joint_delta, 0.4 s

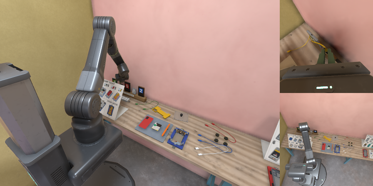R joints -23 55 77 59 20 -79, 647 281 133, 41 50 -76, 77 -64 0, 8. Torso joints 439. Base. Camera -228 -478 711, 72 45 -52, 54 -84 2

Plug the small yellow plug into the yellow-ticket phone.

R499518492501496496492 B500500500
